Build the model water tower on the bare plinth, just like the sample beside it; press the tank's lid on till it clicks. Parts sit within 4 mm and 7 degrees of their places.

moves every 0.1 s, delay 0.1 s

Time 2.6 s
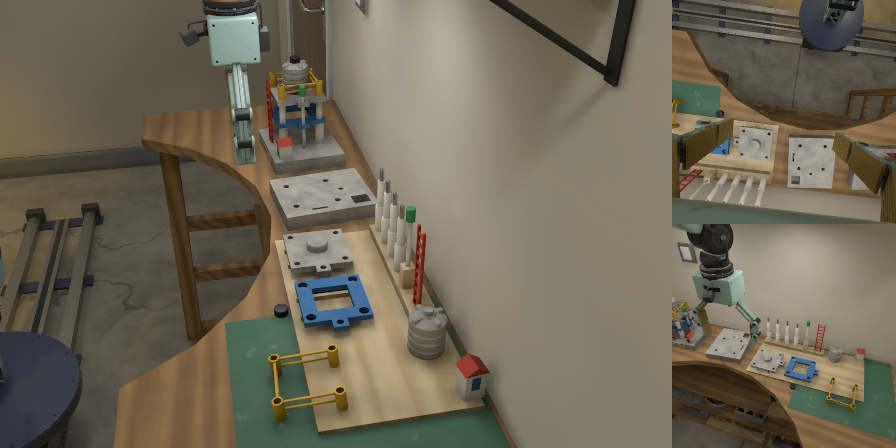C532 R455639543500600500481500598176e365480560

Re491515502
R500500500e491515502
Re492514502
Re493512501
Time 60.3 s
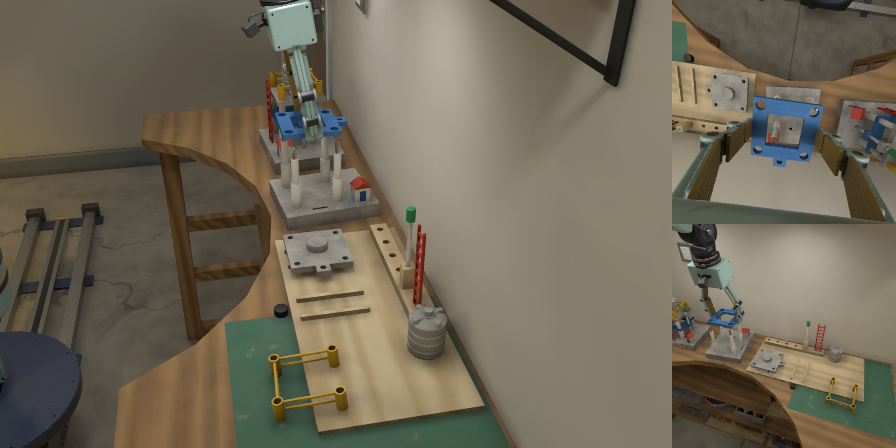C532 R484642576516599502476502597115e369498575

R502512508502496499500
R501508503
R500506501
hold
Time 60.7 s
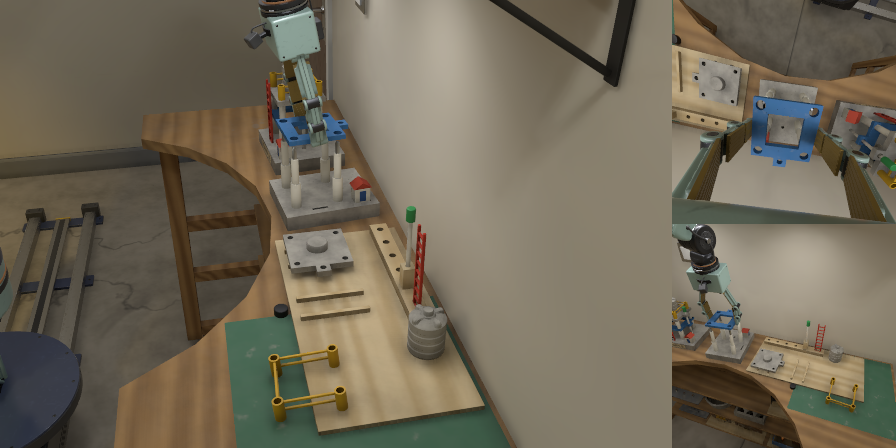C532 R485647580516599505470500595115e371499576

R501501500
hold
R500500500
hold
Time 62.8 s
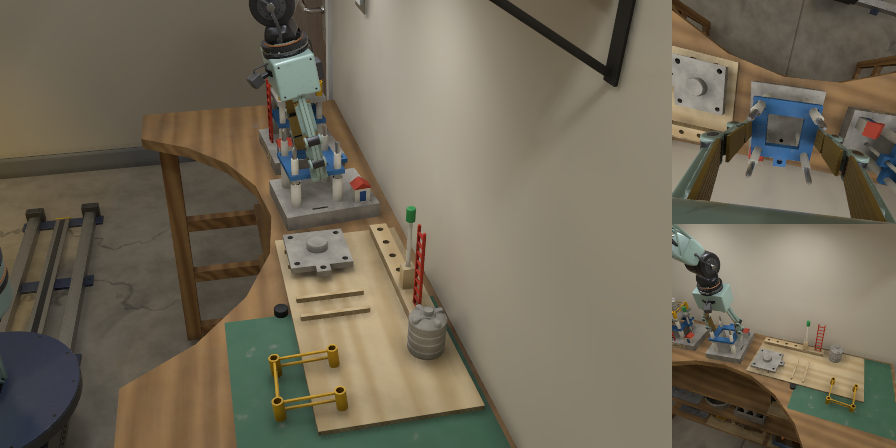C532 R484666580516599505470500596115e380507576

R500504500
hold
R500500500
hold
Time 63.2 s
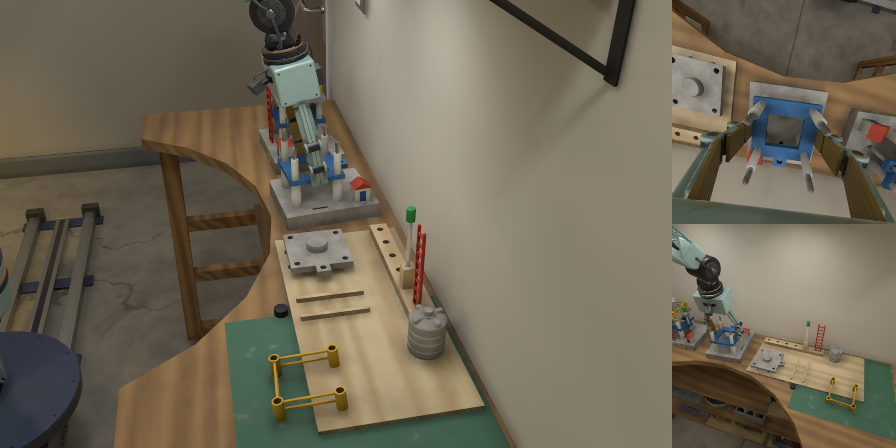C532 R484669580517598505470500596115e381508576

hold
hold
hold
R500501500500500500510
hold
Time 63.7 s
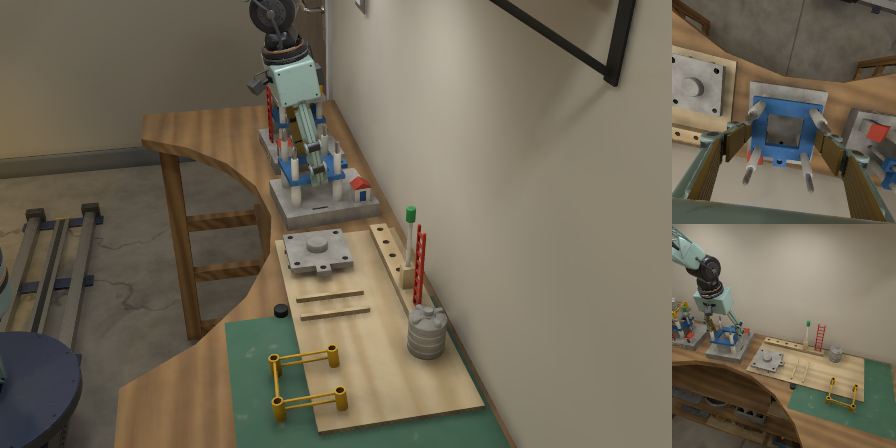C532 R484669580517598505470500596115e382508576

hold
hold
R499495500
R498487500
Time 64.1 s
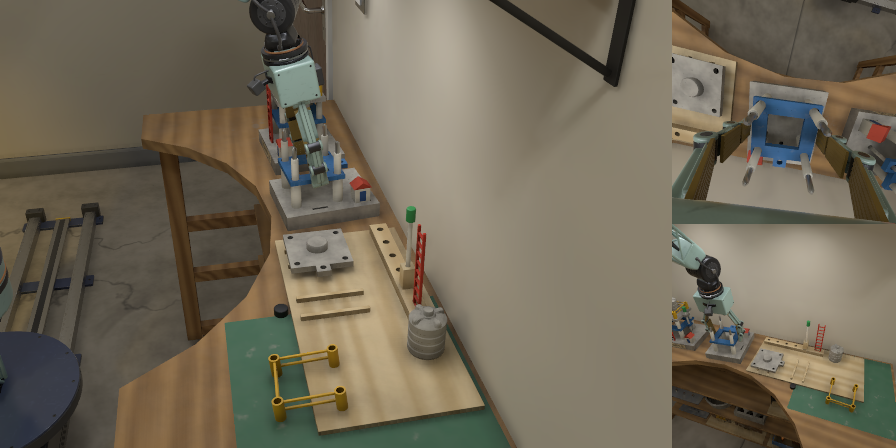C532 R484669580517598505470500596125e382508576

R496474498
R493462497500502500500
R488454494500505500500
R483453490500508500500
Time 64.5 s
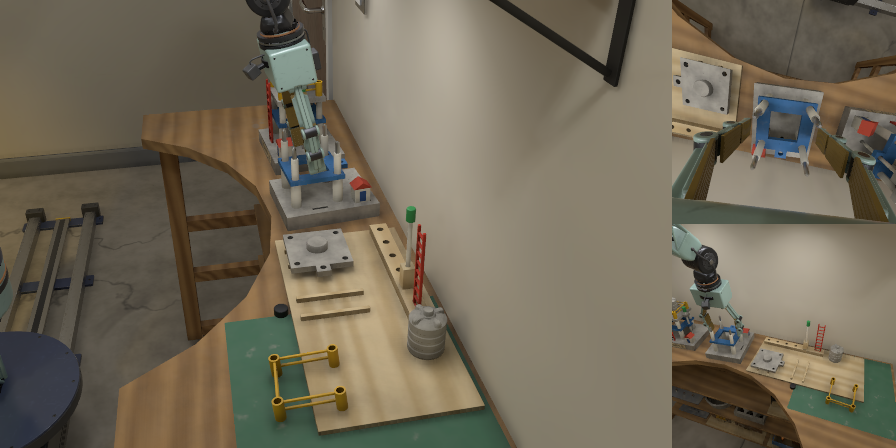C532 R483659579517598505472501596125e375503575

R476463484500514501507
R469478479500520501500
R464495472500525501500
R460508466500530501500
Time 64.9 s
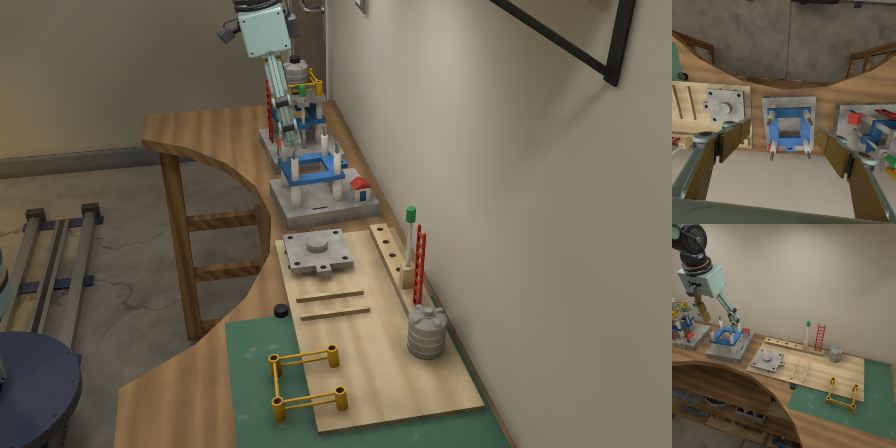C532 R474643574518598502487500599127e360492574

R465515460500533502500
R474516454500533503500
R489515452500533504500
R507516454500532504500
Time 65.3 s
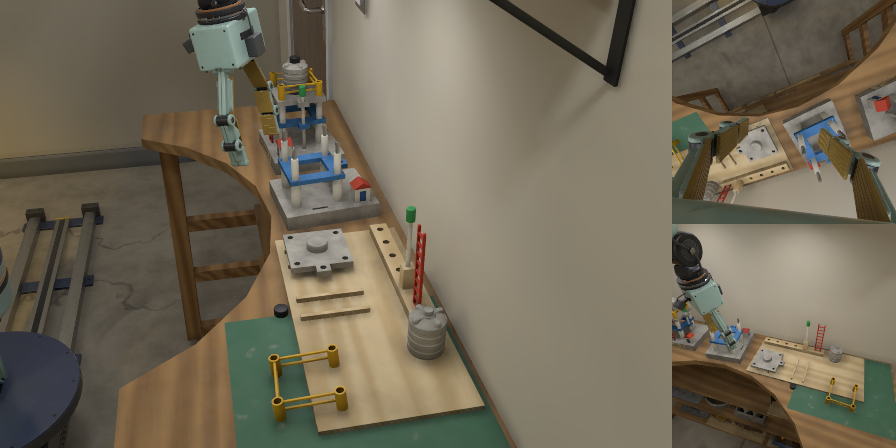C532 R458647555517598494538499592132e353488569

R525519461500532504500
R539523468499533502500
R547527475497533500500
R551531480496533499500
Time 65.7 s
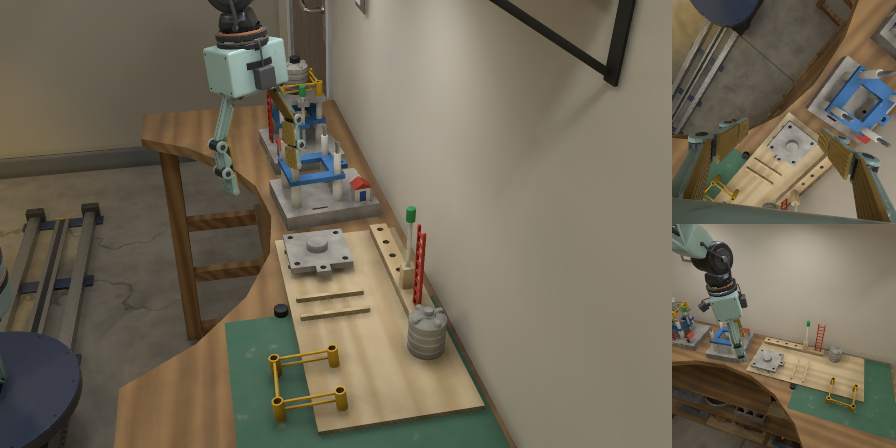C532 R467655538508599491578499563132e368498561

R546535483496528498500
R535537486497521498500
R522532490497513497500
R512525494
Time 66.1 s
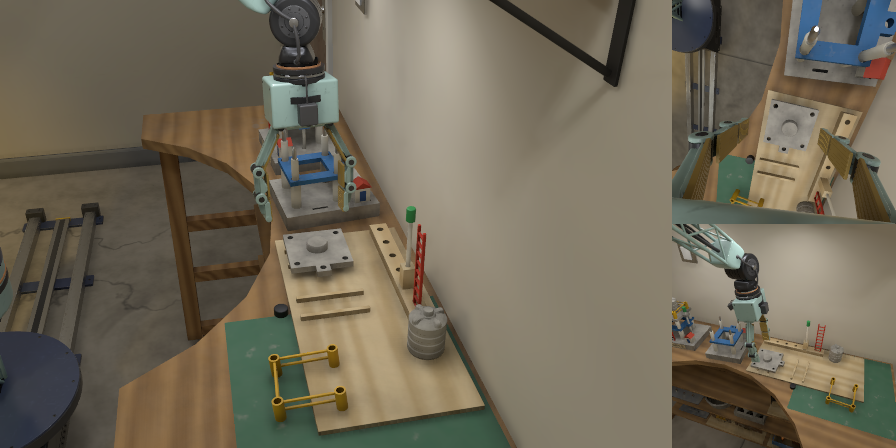C532 R484667531502599485596502528132e389516558

R505516497499501498500
R502510498
R501506499499500498500
R500502500
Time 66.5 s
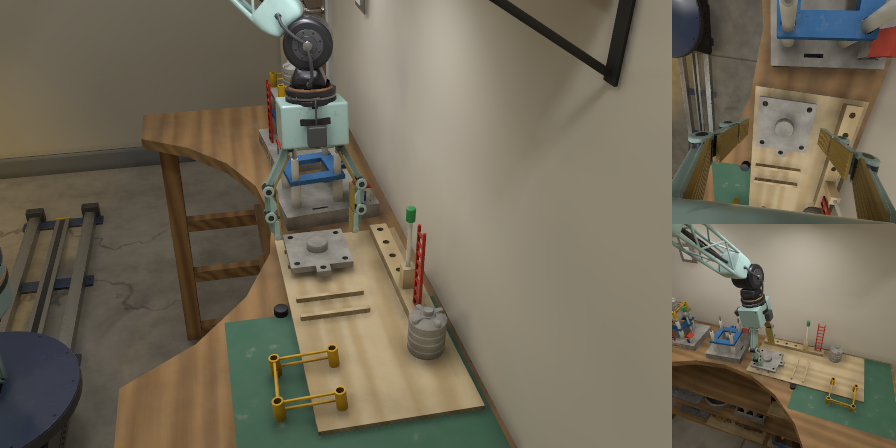C532 R488676529502599484598501520132e394521557

R500501500
hold
hold
hold
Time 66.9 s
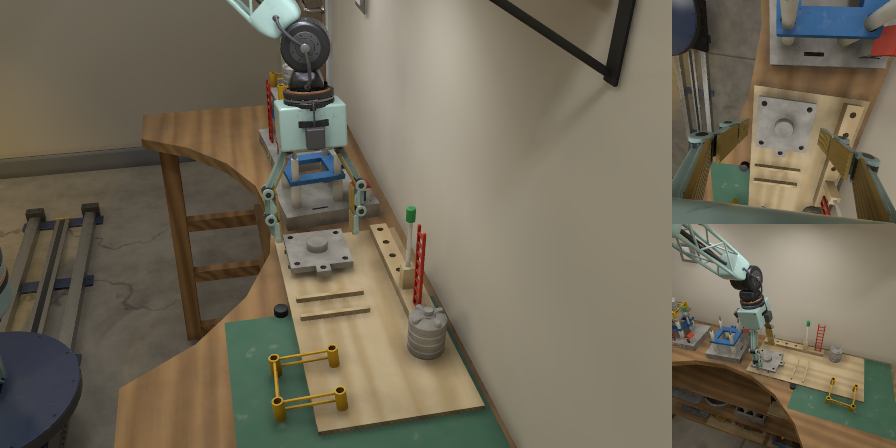C532 R489677529504598483598500520132e394521558

R500509499
R501517497
R501519497
R500514498
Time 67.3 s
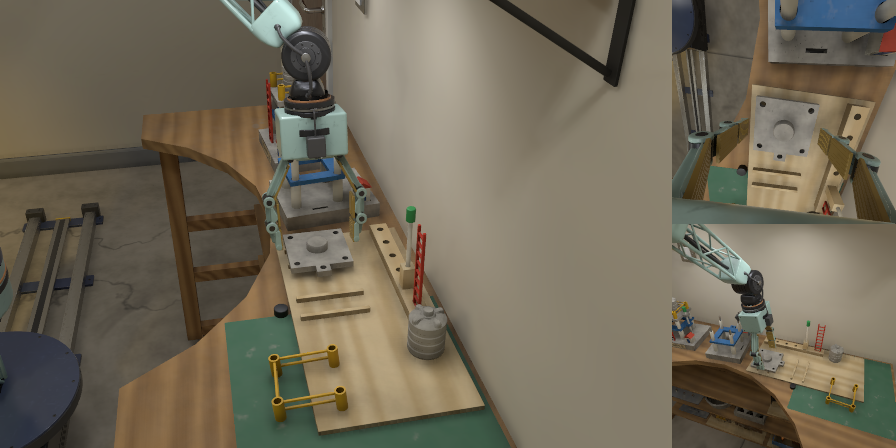C532 R489682528503598483598500520132e395523557

R500510498
R501507498500500500472
R500503500
hold
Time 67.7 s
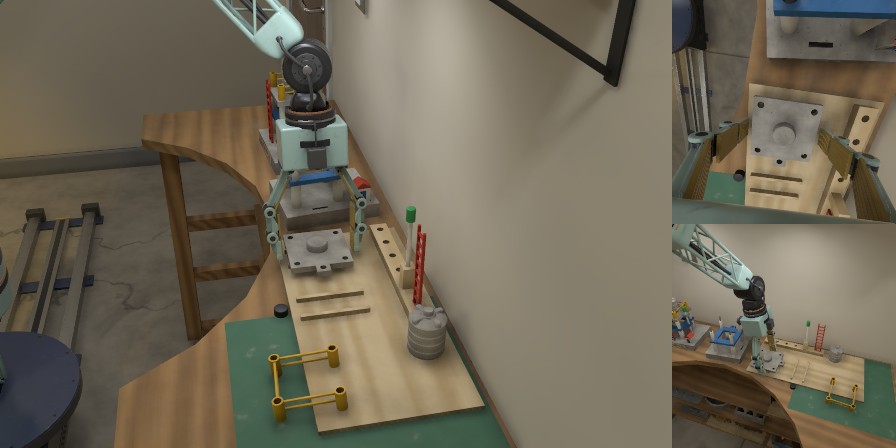C532 R489686527503598483598500520132e398525556

R500500500
hold
hold
R500499500
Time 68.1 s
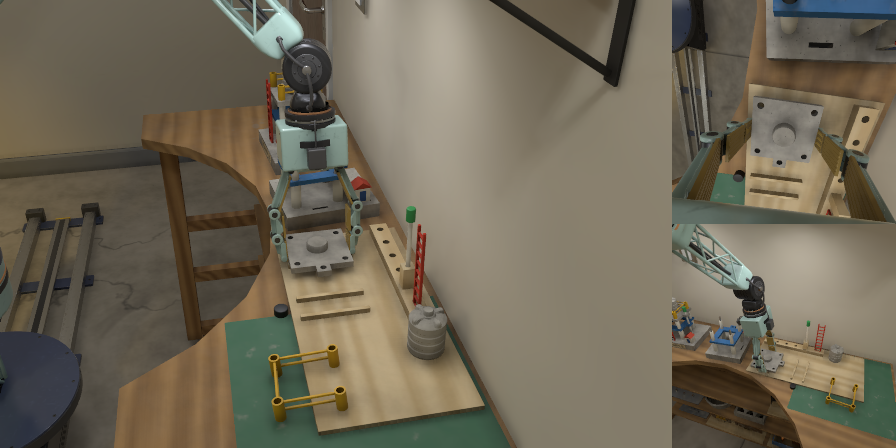C532 R489686527503598483598500520115e398526556

R499493500
R495485502500498500500
R484477507500491500500
R472473513500484500500
R458471519500477500500
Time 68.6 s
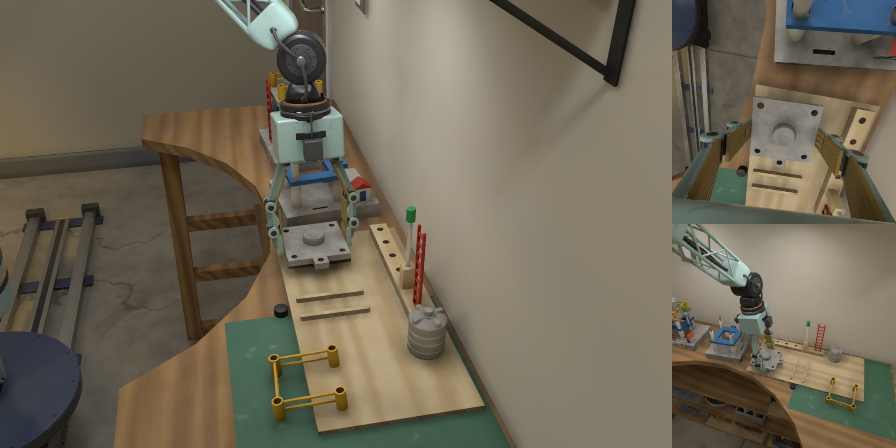C532 R486681528505598483597500526115e393520557

R449471524500472501500
R447470529499469501500
R451467532498468501500
R458463536497468501500
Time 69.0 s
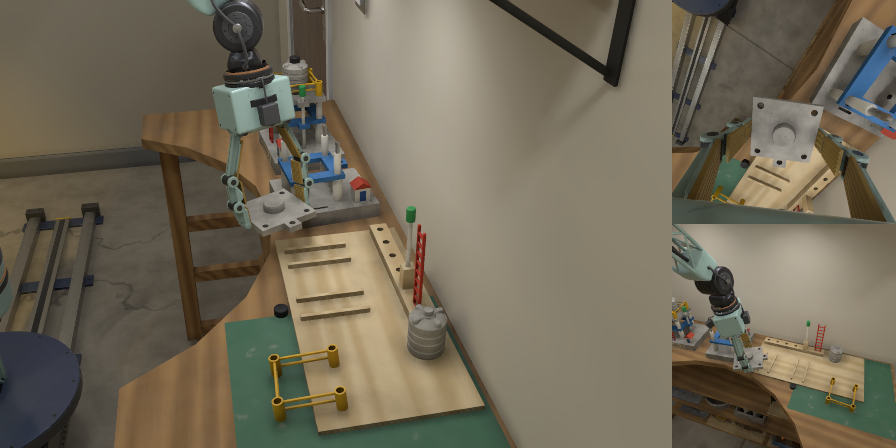C532 R466668539515598485578498563115e372501563

R468460539498468499500
R486462539499469499500
R503467538500470500500
R524476536501472503500
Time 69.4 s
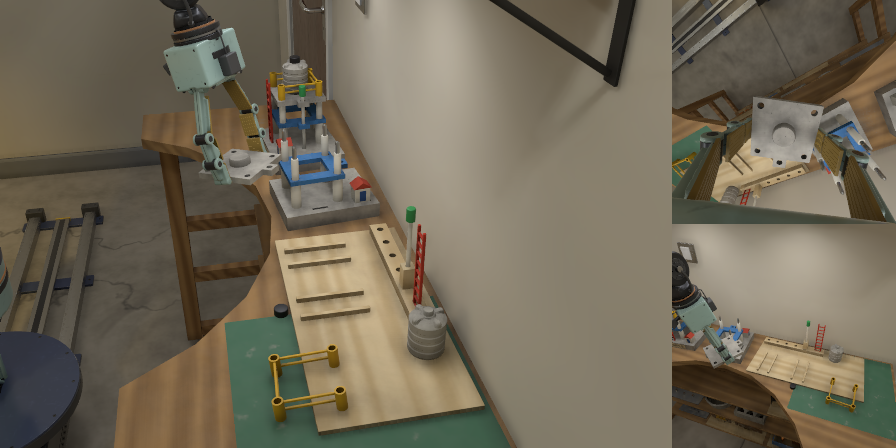C532 R452652555526596489538500592115e348486571

R539480534502473504500
R550486531502474504500
R556491530502475504500
R552498526501479503500
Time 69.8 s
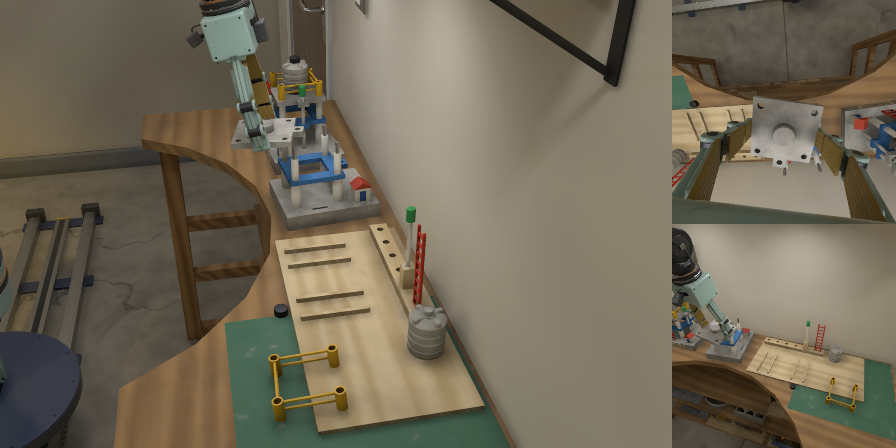C532 R465643570522598499497501600115e353488573

R542504520500484501500
R527507513501490499500
R515509507501495498500
R507508503501498498500
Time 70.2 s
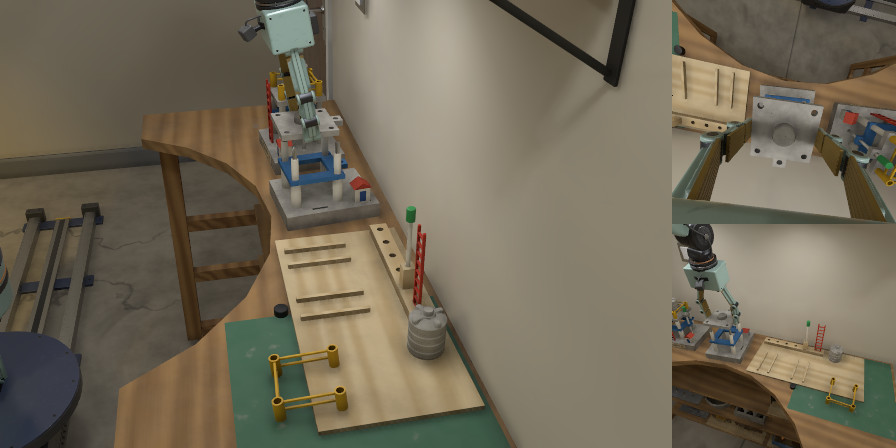C532 R483644579515599504472500596115e369498576

R503505501
R501503499
hold
R500500500
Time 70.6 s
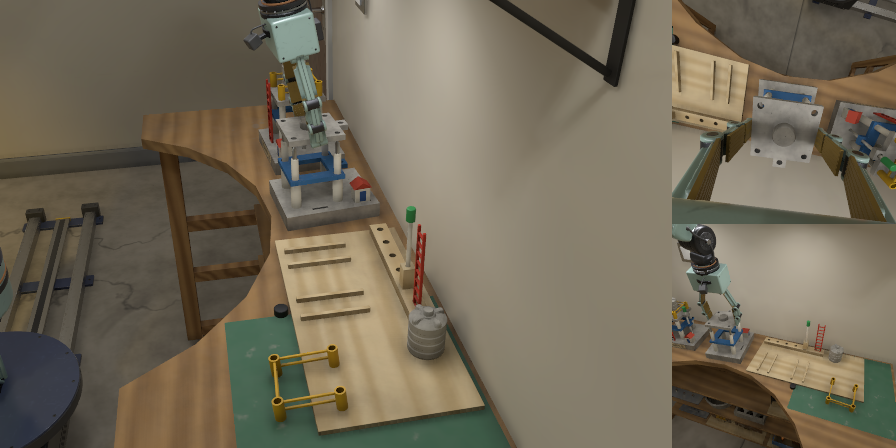C532 R484647580517598505470500595115e371500576

hold
hold
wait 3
R500500500
R500501500500499500500
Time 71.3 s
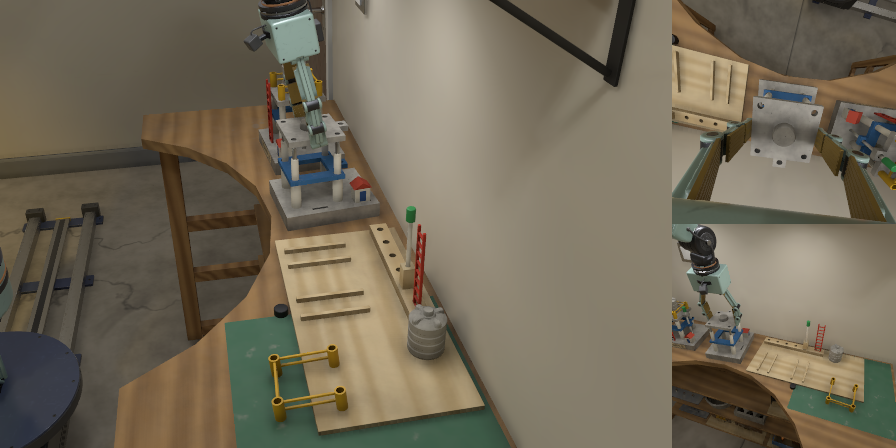C532 R485647580517598505470500596115e371500576

R500503500
R500504500
R500504500
R499504500
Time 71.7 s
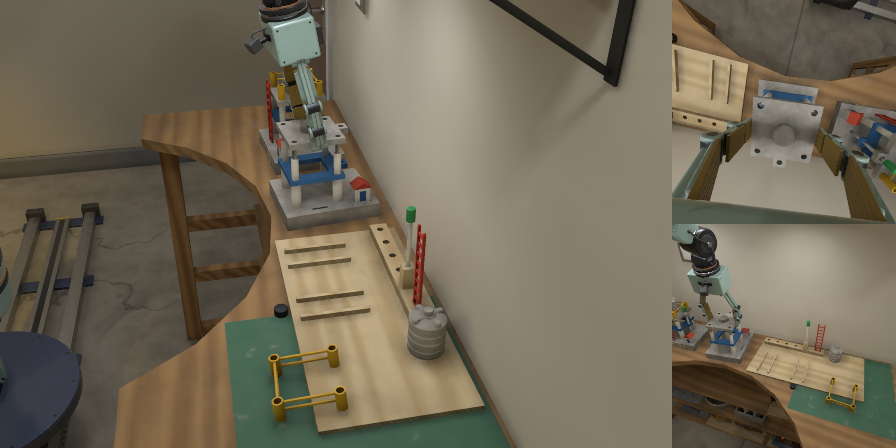C532 R485649580516598505470500595115e372500576

R499504500
R500505500
R500505500
R500505500
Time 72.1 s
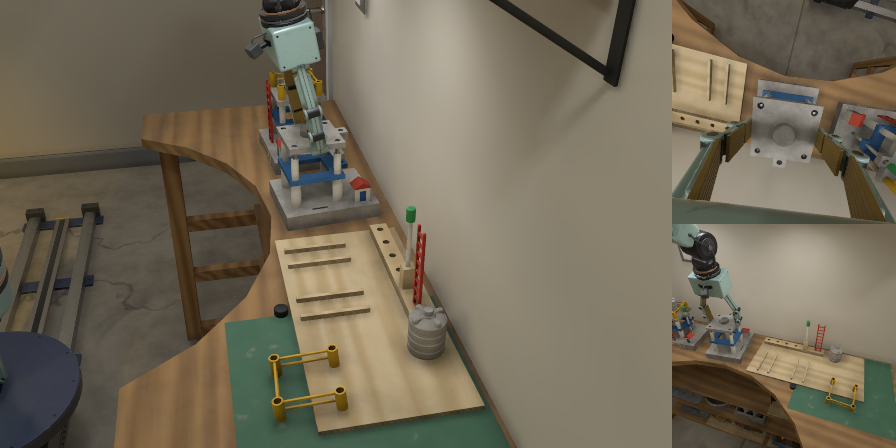C532 R485651580517598505470500595115e373501576

R499504500
R499504500
R500505500
R500504500
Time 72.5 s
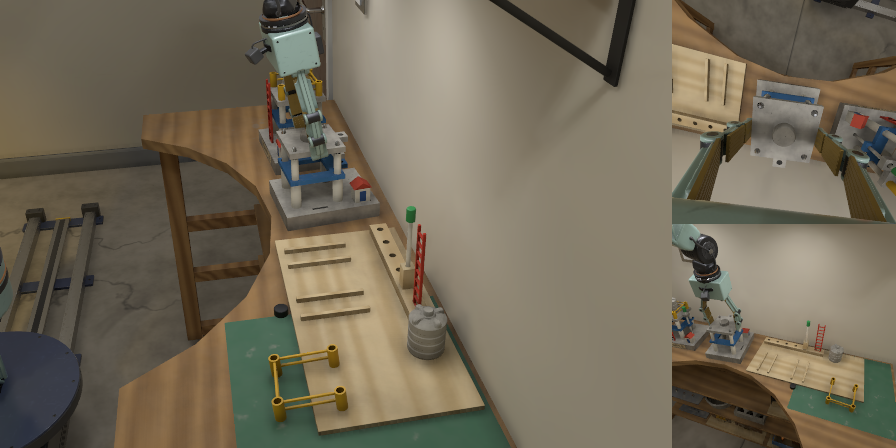C532 R484654580517598505470500595115e374502576

hold
hold
hold
R500501500500500500510
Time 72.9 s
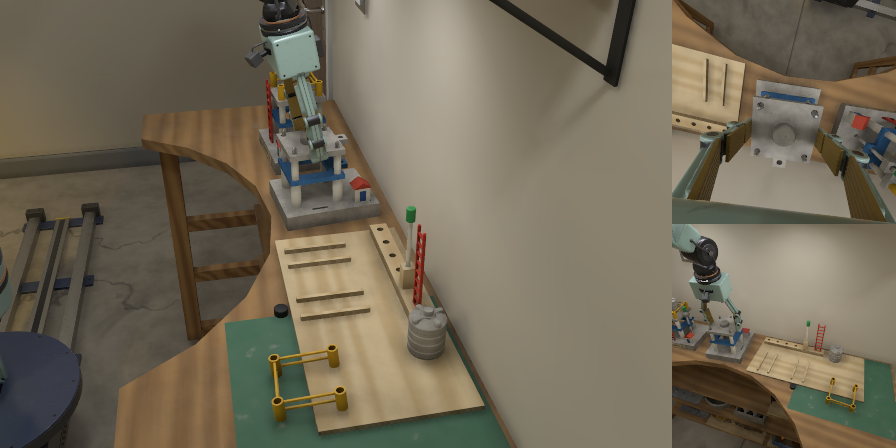C532 R484655580517598505470500595115e375502576

hold
hold
R500500500
R500497500
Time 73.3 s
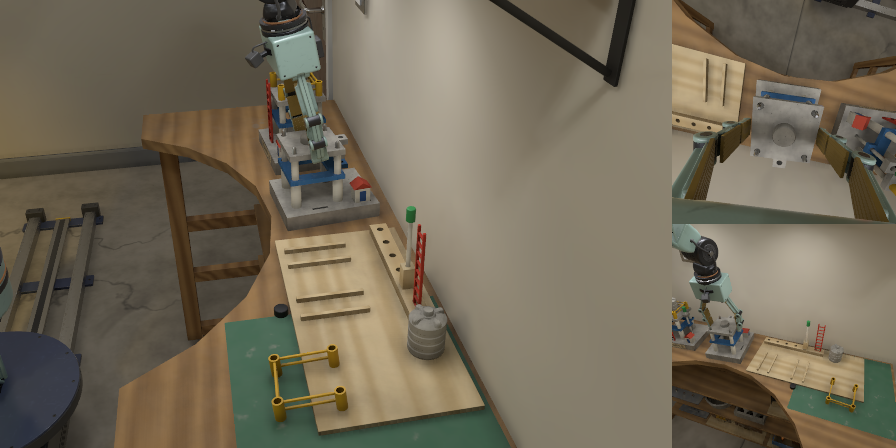C532 R484655580517598505470500595126e375502576

R499491500
R498482497
R499472490500500499500
R504470480501499497500
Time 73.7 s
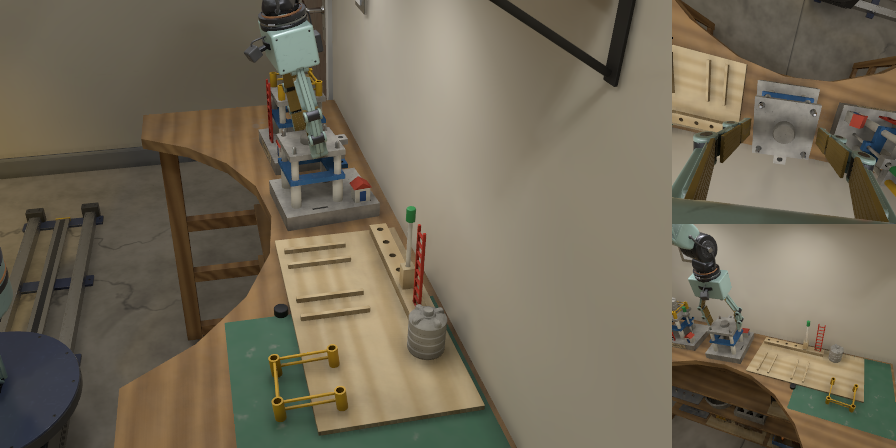C532 R484651579517598505470500595126e373501575

R512477467502499496500
R520488456502498495500
R526496448503498492500
R529499445504498490460
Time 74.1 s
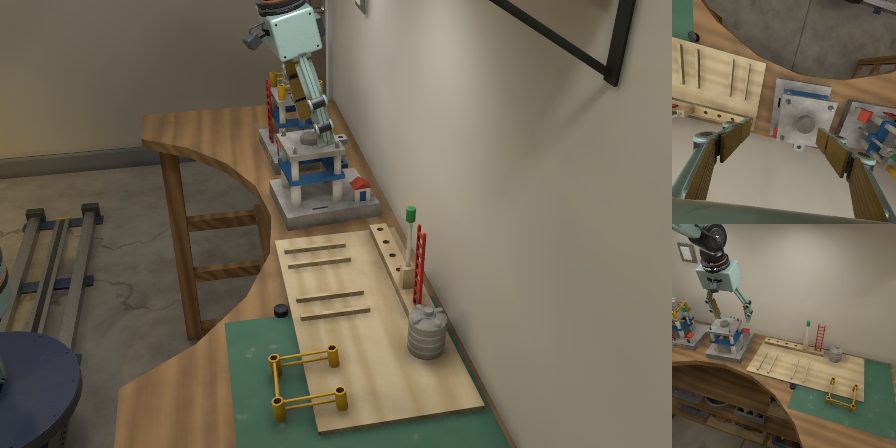C532 R489641566522597508468500595126e369498568

R531502443504497488460
R531502443504497486460
R530501442505497484500
R529501442505497483460
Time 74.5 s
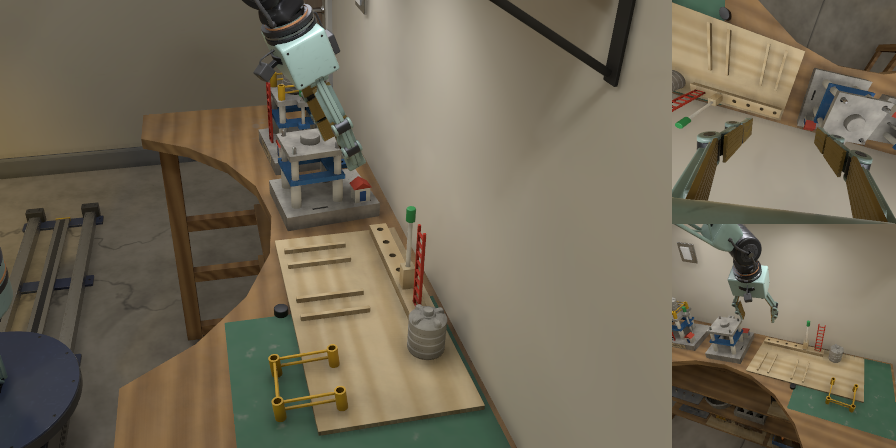C532 R502641542536592516463499593114e373503553

R527501441505498484460
R524500441505498485460
R521499440505498487461
R518498444504498488500
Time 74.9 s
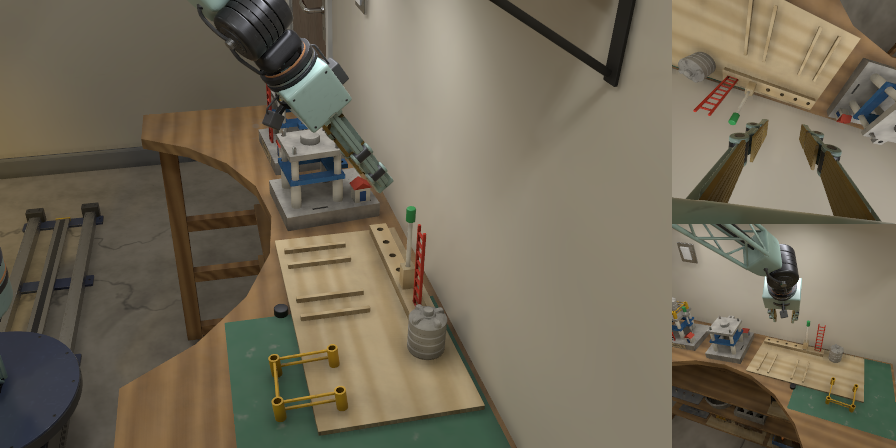C532 R514641517553581525458499591057e376510534

R514500455503499490500
R512503467503499493500
R510504481502500495500
R508505491
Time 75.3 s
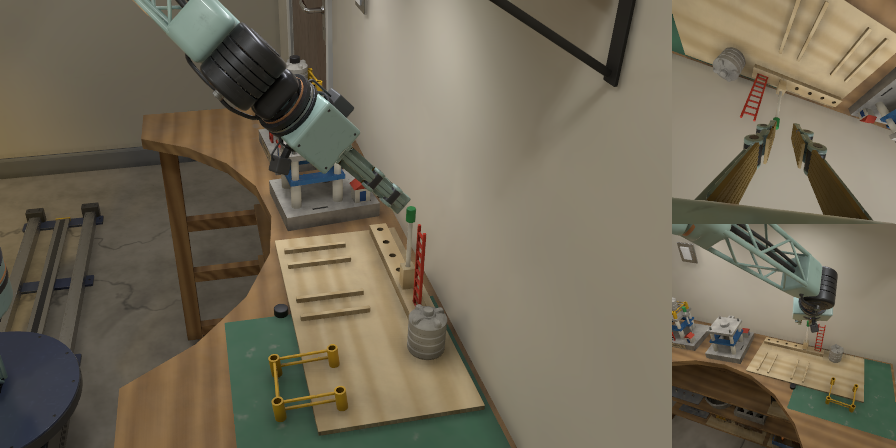C532 R520641497561573532455499589032e379520519

R505503499
R503503500
hold
R501501501
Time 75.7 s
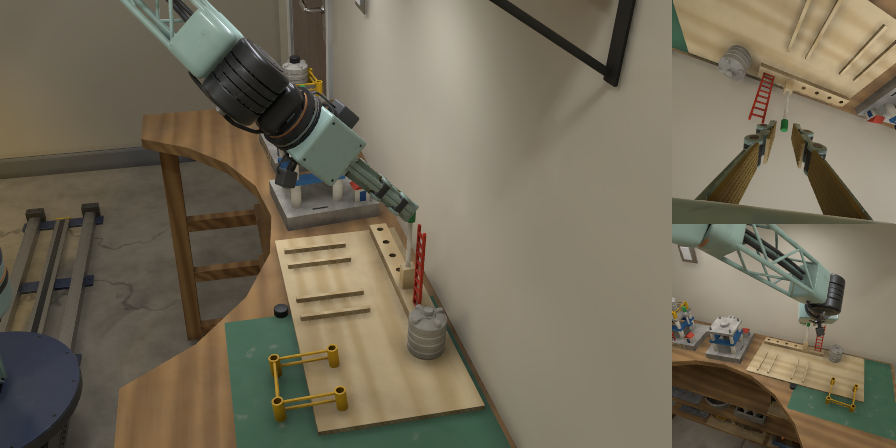C532 R522643495563571532455499589032e381522517

R500501501
hold
R500500500
hold
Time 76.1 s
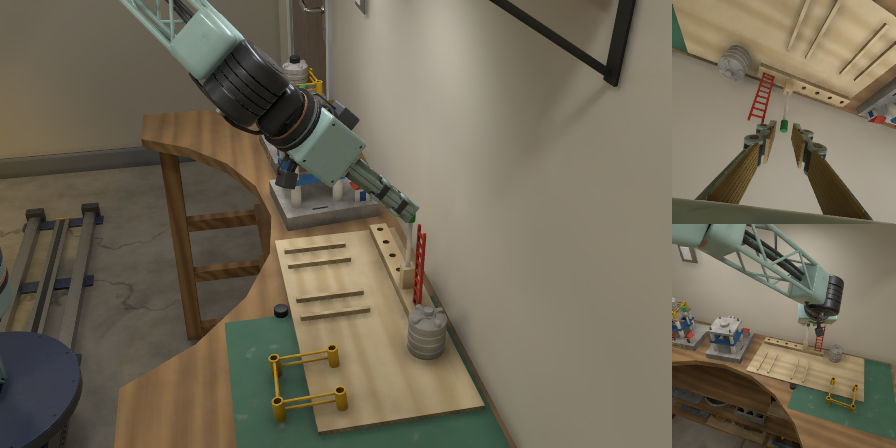C532 R523643495563571532455500590032e381522517

R502502501
R506507503
R509511505
R509510504
R507507503500500499500
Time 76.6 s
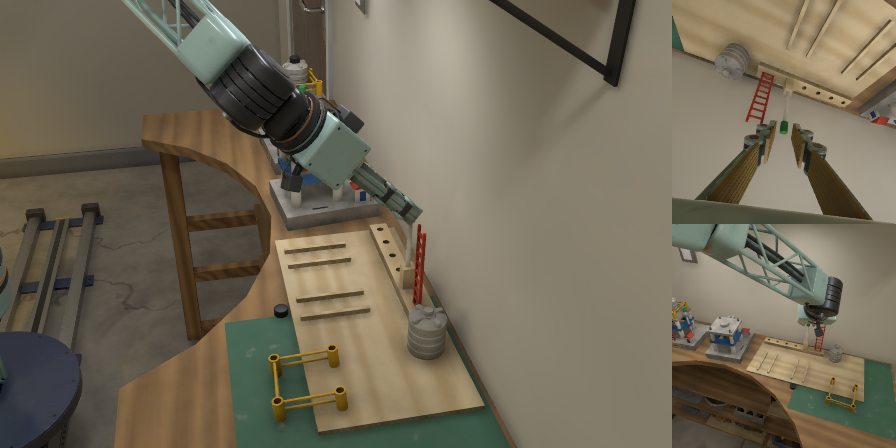C532 R525646496563571532455500589032e383524517

R505505502
R503504502500500500475
hold
hold
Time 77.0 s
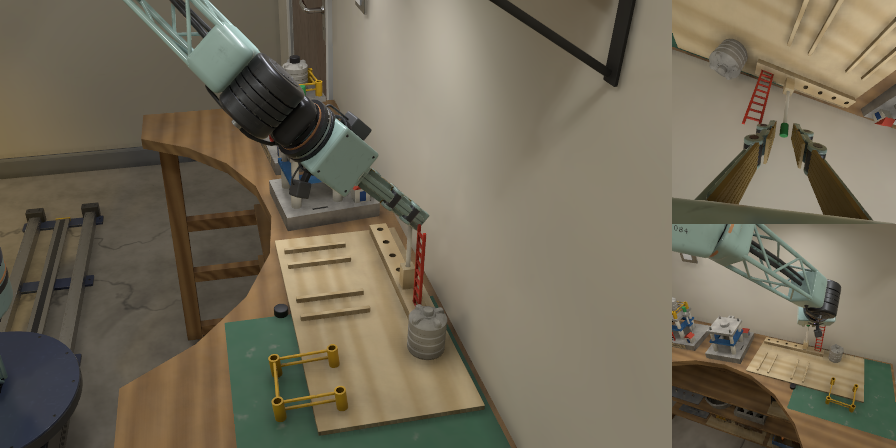C532 R527648497563571532455500589032e385526518

hold
hold
hold
R500497500
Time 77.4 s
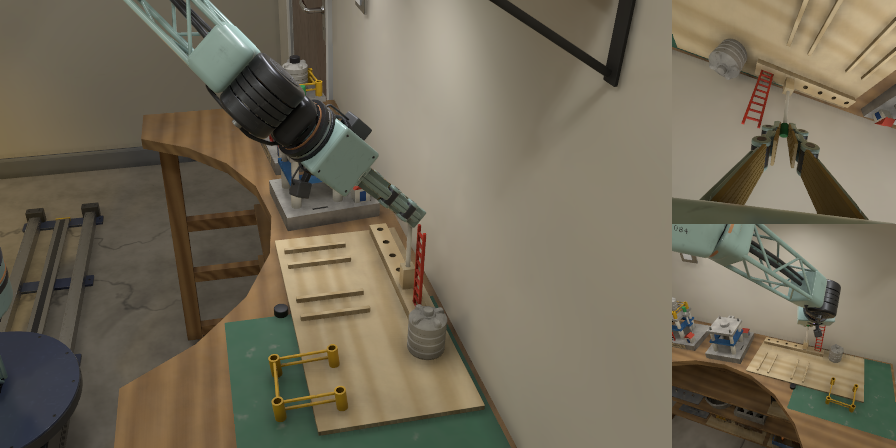C532 R527648497563571532455500589015e385526518

R500491500
R500483500
R500476500
R500472500
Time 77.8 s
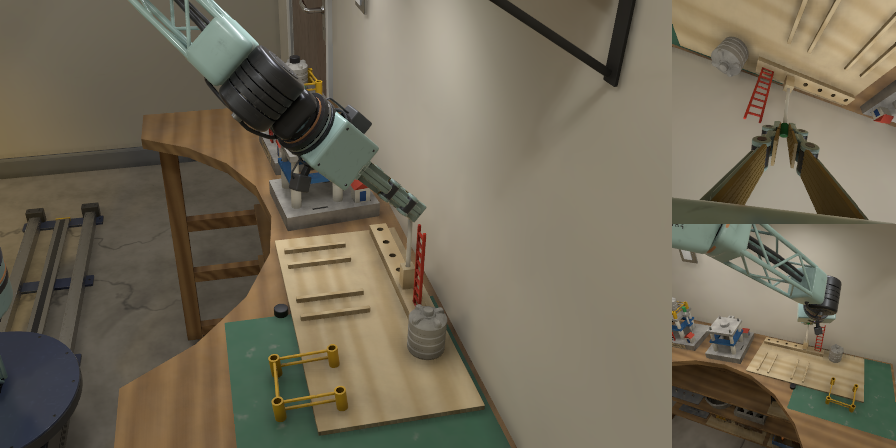C532 R527645497563571532455500589014e384525518

R500471500
R500473501
R499476504
R497479513
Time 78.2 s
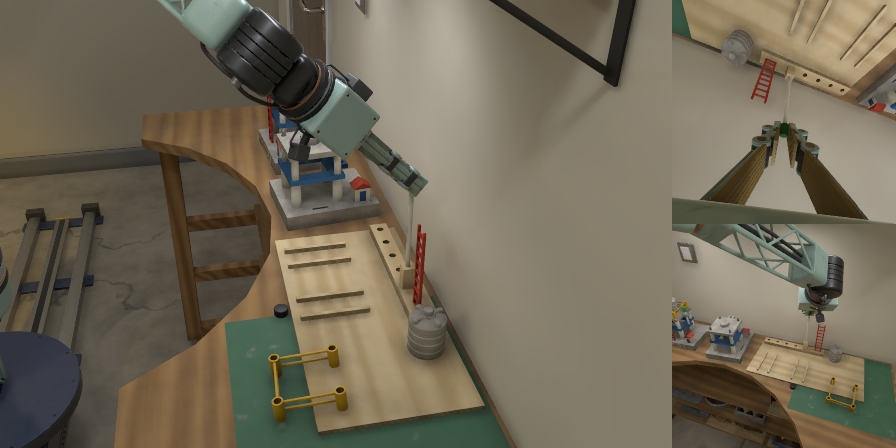C532 R527633498563571532455500589014e381520520

R493483530500499499500
R489484546
R486485556500499500500
R485487561500497501500
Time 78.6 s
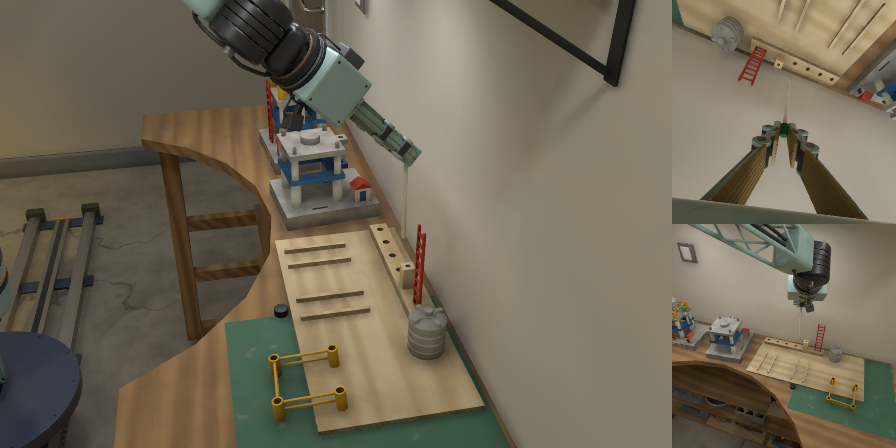C532 R524624509564570532455501589014e375512528

R486489563501496501500
R487490564501496501500
R486491564501496500500
R485490563501496501500
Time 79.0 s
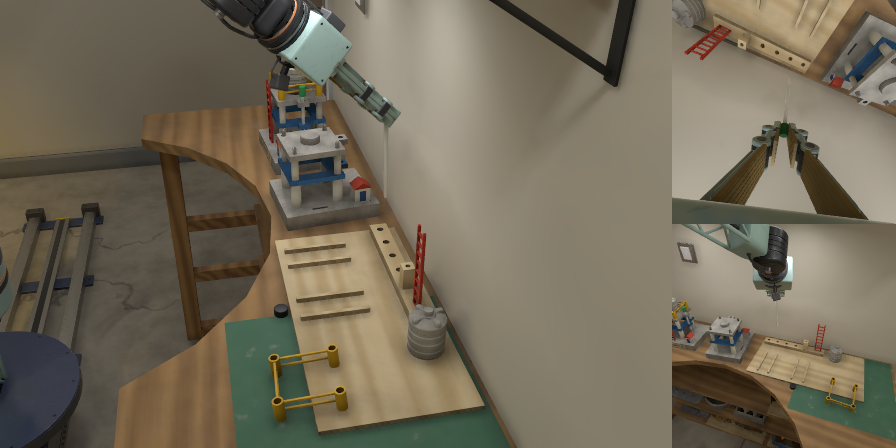C532 R518620533563570533453501588014e368501543

R482488561501496501500
R479486559501496501500
R474483556501496501500
R474484550500497502500
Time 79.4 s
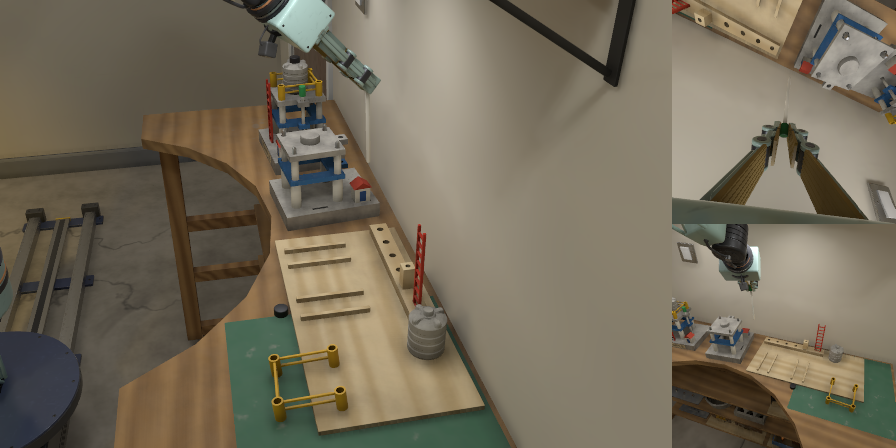C532 R510614564562569536449501586014e359493556

R478488539
R484494528501498502500
R490500516
R496503508
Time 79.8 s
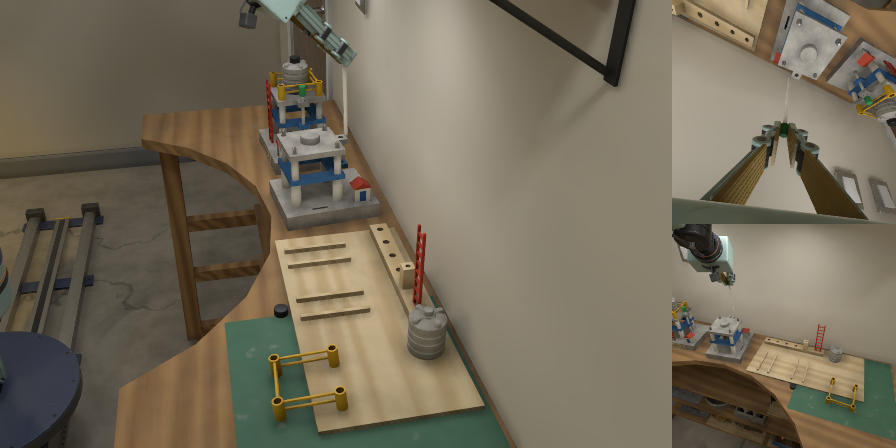C532 R500609581561571536448501585014e349487565

R499504503
R500504500
hold
R500501499
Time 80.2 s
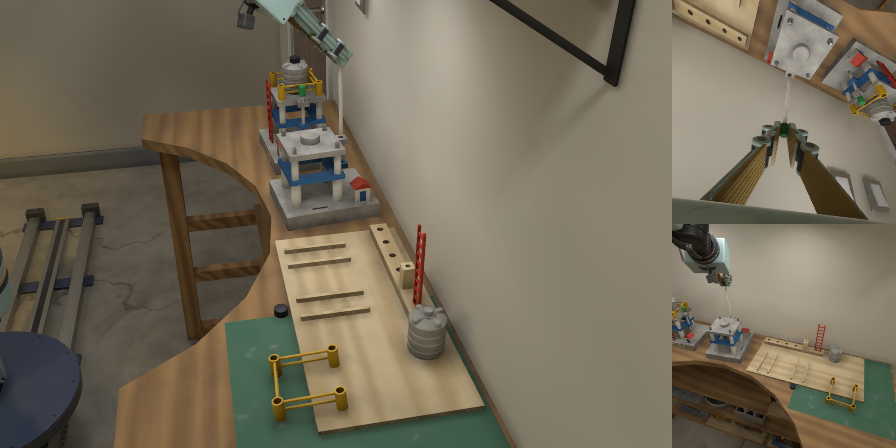C532 R499610584560571538446500584014e350487565

hold
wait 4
R501501500
R501503500499500501500
R500507500
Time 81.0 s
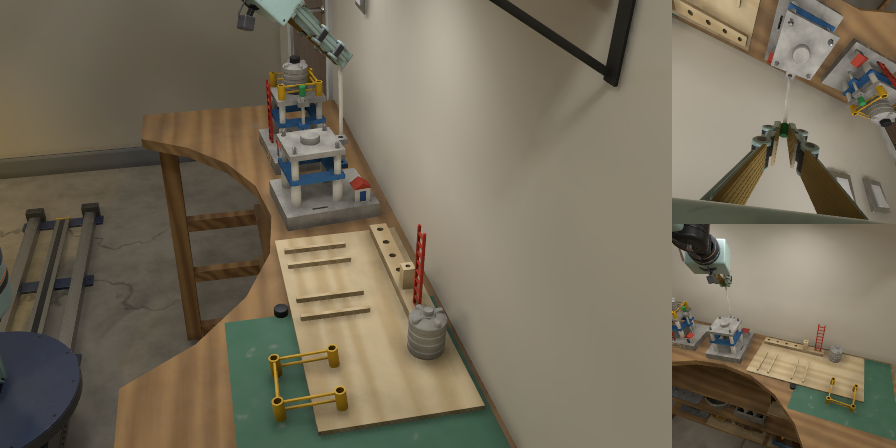C532 R499611583560571538446500584014e350487565

R500511500
R500519500
R500527501
R500531500
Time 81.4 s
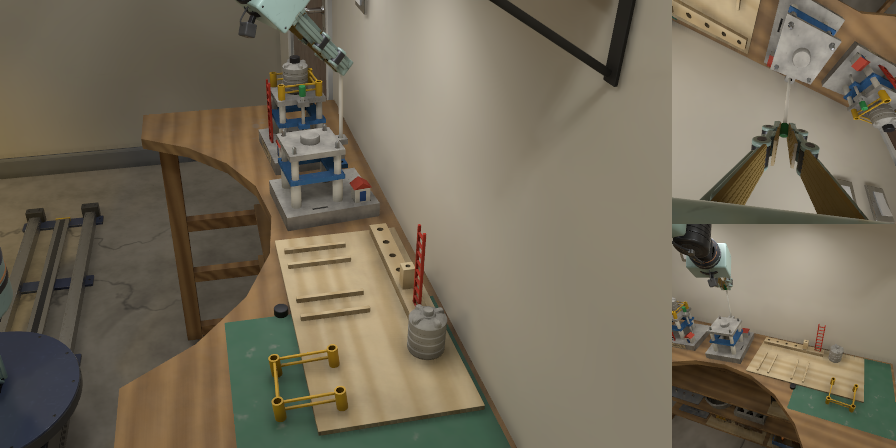C532 R499616583559572537446500584014e353488565

R500532500
R500532500
R500532500
R499531500
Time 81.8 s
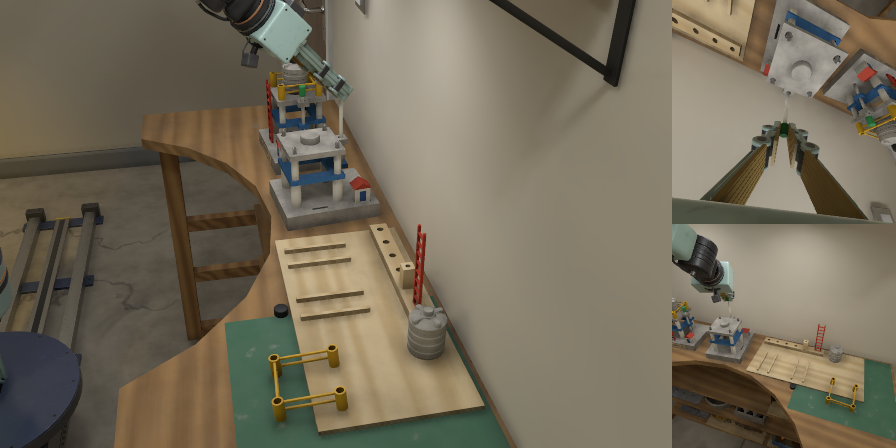C532 R499630584559571538446500584014e360493564

R499529499
R500524500
R500518500
R500513500
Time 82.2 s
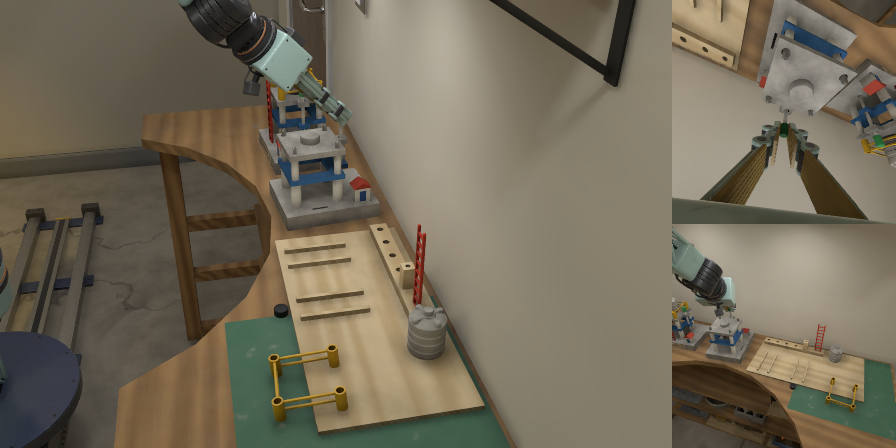C532 R499641583559571538446500584014e367498563

R499513500
R500517500
R500517500
R500514500
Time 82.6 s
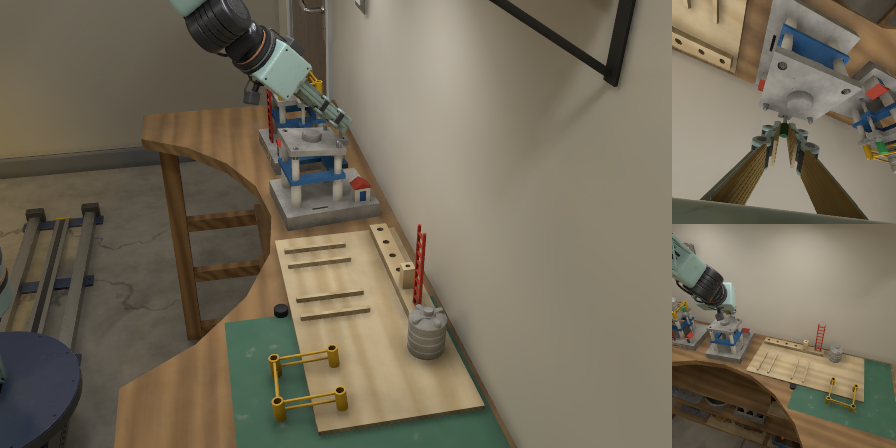C532 R499646584560571538446500584014e370499563

hold
hold
R500505500
R500502500499500502510
